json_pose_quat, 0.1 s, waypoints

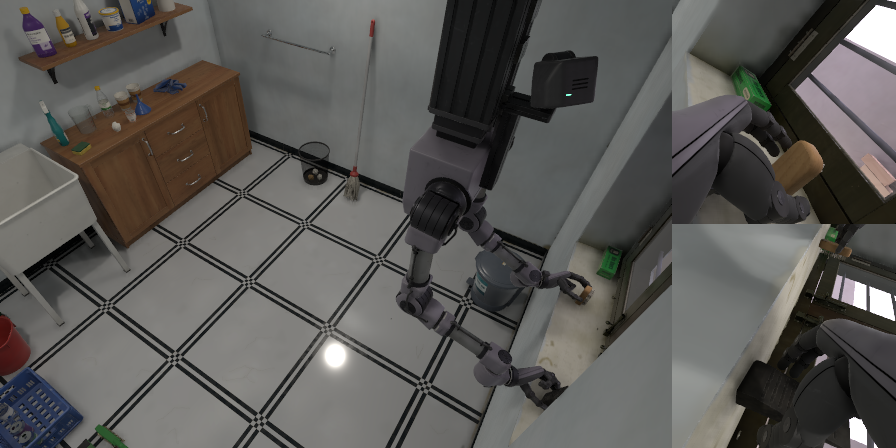R 517 -179 184, 92 -17 -34, 18 98 0, 62, tips 14 8 124, 24 85 125, 5 85 125, -11 40 65, -27 38 59. L 516 278 201, 97 -16 -18, -17 -99 -2, 55, tips 15 -12 125, 24 -81 126, 5 -82 125, -11 -40 65, -27 -38 59. Base. Camera 245 -955 1492, -39 57 -72, 83 56 -1
{"right": {"position": [0.517, -0.179, 0.184], "rotation": [0.571, 0.073, 0.816, -0.050], "gripper": 0.062, "thumb": [0.014, 0.008, 0.124], "index": [0.024, 0.085, 0.125], "middle": [0.005, 0.085, 0.125], "ring": [-0.011, 0.040, 0.065], "little": [-0.027, 0.038, 0.059]}, "left": {"position": [0.516, 0.278, 0.201], "rotation": [0.047, 0.763, -0.071, 0.640], "gripper": 0.055, "thumb": [0.015, -0.012, 0.125], "index": [0.024, -0.081, 0.126], "middle": [0.005, -0.082, 0.125], "ring": [-0.011, -0.040, 0.065], "little": [-0.027, -0.038, 0.059]}, "base": [0.000, 0.000, 0.000]}

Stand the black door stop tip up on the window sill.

{"right": {"position": [0.489, -0.173, 0.194], "rotation": [0.569, 0.074, 0.817, -0.048], "thumb": [0.015, 0.009, 0.124], "ring": [-0.012, 0.040, 0.065], "little": [-0.027, 0.037, 0.060]}, "left": {"position": [0.488, 0.283, 0.201], "middle": [0.005, -0.081, 0.125], "ring": [-0.011, -0.040, 0.066], "little": [-0.027, -0.038, 0.060]}, "base": [0.000, 0.000, -0.001]}
